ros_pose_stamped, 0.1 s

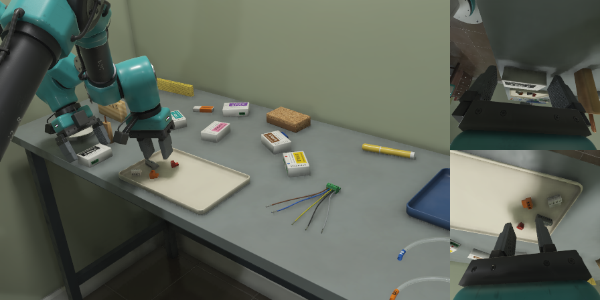R 663 23 842, 9 -6 -99, -30 95 -9, 38. L 634 250 806, -3 -50 -87, 100 -6 0, 94. Camera -93 -788 1405, 69 56 -46, 59 -80 -8
right_pose: {position: {x: 0.6632, y: 0.0233, z: 0.8415}, orientation: {x: -0.153, y: 0.987, z: -0.037, w: 0.042}}
right_gripper: {position: 0.0380}
left_pose: {position: {x: 0.6338, y: 0.2496, z: 0.8056}, orientation: {x: 0.705, y: 0.661, z: -0.186, w: 0.177}}
left_gripper: {position: 0.0937}

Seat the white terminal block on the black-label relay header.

right_pose: {position: {x: 0.6276, y: 0.0491, z: 0.8376}, orientation: {x: -0.222, y: 0.975, z: -0.013, w: 0.011}}
right_gripper: {position: 0.0332}
left_pose: {position: {x: 0.6338, y: 0.2494, z: 0.8058}, orientation: {x: 0.705, y: 0.661, z: -0.186, w: 0.176}}
